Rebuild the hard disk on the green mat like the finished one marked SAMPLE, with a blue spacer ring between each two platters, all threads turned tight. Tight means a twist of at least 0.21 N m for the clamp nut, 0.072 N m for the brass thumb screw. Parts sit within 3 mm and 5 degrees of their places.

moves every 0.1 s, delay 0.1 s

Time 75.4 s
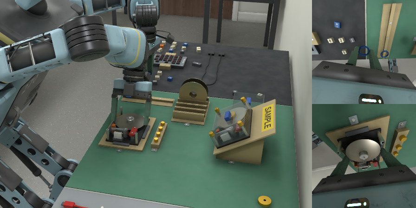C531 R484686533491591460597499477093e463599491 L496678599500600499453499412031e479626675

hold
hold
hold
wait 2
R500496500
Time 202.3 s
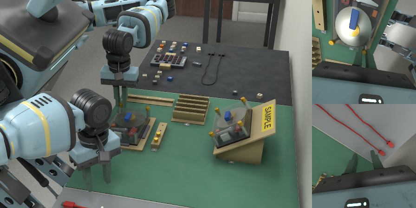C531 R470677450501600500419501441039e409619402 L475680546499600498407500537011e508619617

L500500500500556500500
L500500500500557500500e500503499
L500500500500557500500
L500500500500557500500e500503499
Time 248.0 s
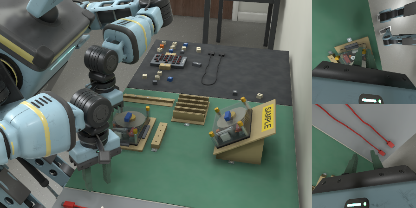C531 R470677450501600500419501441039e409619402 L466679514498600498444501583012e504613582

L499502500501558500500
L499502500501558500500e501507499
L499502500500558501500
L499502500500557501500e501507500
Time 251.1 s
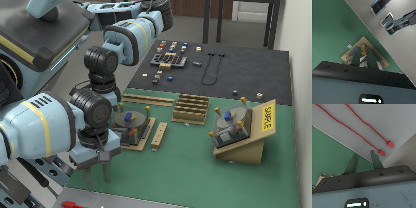C531 R470677450501600500419501441039e409619402 L466680514498600499445500584019e504615582

L501500500499441500500
L500500500500442500500
L500500500500442500500
L500500500500442499500e497489499
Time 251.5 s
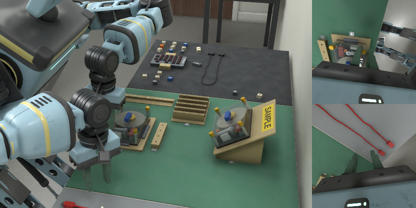C531 R470677450501600500419501441039e409619402 L466680514498600498401498510019e504612582

L500500500500442500500
L500500500500442500500
L501500500500442500500e496487499
L500500500500442500500
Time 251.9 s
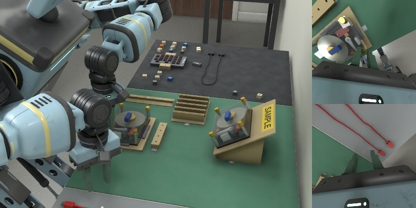C531 R470677450501600500419501441039e409619402 L466680514498600498429497430019e502607582

L500500500500442500500
L500500500500442500500
L500500500500442500500
L500499500500442500500
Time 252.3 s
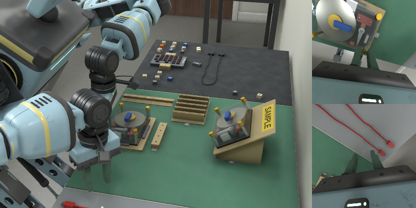C531 R470677450501600500419501441039e409619402 L466680514498600498510498401019e501602581

L500499500500450500481
L500500500500491500500e498496499
L500501500500535500500
L500501500500556500500
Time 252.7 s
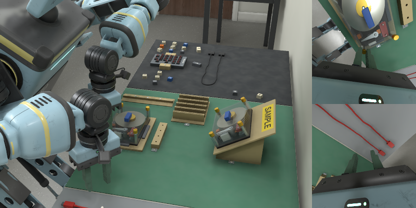C531 R470677450501600500419501441039e409619402 L466680514498600498545499411012e500601581

L500501500500559500500
L500501500500560500500e504511501
L500501500500559500500
L500501500500559500500
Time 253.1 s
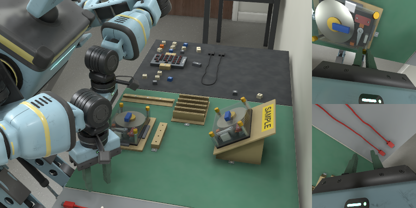C531 R470677450501600500419501441039e409619402 L466680514498600498459497409012e502606582

L499501500500559500500
L499501500500559500500
L499501500500559500500e502508500
L499501500500559500500
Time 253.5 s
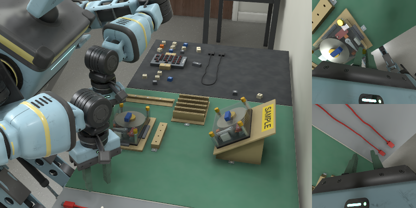C531 R470677450501600500419501441039e409619402 L466680514498600498403498476012e503611582

L499501500500559500500
L499501500501560500500
L499501500501559500500e501506499
L499501500500559501500
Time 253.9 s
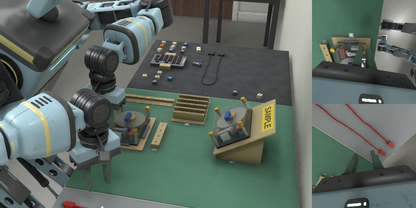C531 R470677450501600500419501441039e409619402 L467680514499600498421500561012e504614582

L499501500500558501500
L498501500501558500500
L498501500501559500500e500504498
L498501500500558501500
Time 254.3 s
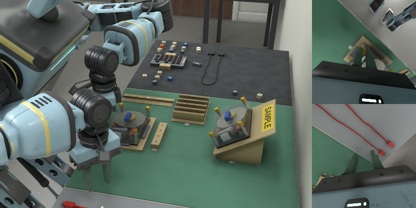C531 R470677450501600500419501441039e409619402 L467680514499600498497502600012e505617582

L498501500500557501500
L498501500501556501500
L498501500501556501500e500505498
L498501500500557500500
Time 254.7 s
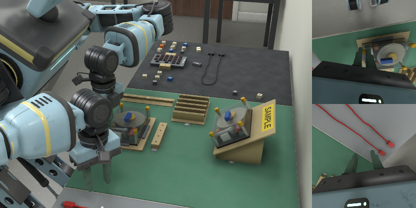C531 R470677450501600500419501441039e409619402 L467680514499600498574502567012e505620582

L498501500500556500500
L499501500501556501500e500504499
L499501500501556500500
L499501500500541500500
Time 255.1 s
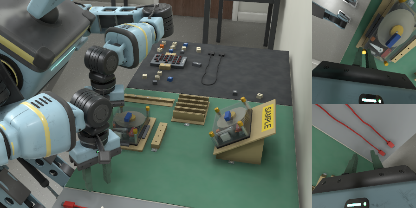C531 R470677450501600500419501441039e409619402 L467680514498600498599501488012e505621582

L499501500500519500500
hold
hold
L499501500500477500510
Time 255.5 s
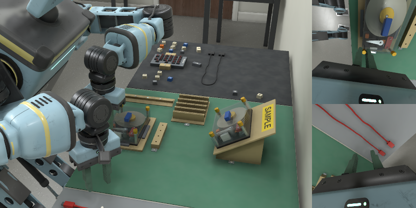C531 R470677450501600500419501441039e409619402 L467680514499600498592500462012e505622582

L499501500500453500508
L500500500500445500500e499495499
L500500500500445500500
L500500500499445500500
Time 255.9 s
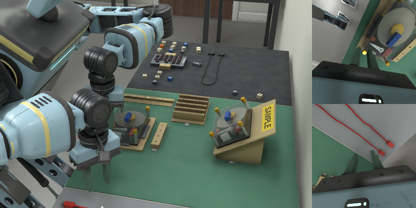C531 R470677450501600500419501441039e409619402 L466680514499600499596502526020e505620582

L500500500499446500500e499494500
L500500500500446500500
L500500500500445500500
L500500500500445500500
